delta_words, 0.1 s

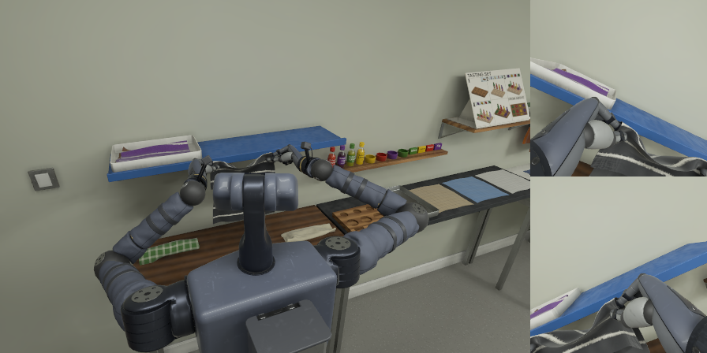R 16 488 1117, -92 31 24, 14 -31 94, 0, tips 15 39 125, 16 52 126, 7 45 63, -10 43 56, -22 42 51. L -181 486 1041, 53 31 79, 73 30 -61, 0, tips 15 -40 126, 16 -53 126, 7 -45 63, -10 -43 56, -22 -42 51. Base. Camera 1816, 0 45 89, 100 1 0

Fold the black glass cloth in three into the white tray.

R up 19t501512496i502488496m500500500r499500500l500500500 L up 19t501486496i502512496m500500500r499500500l500500500 B500500500
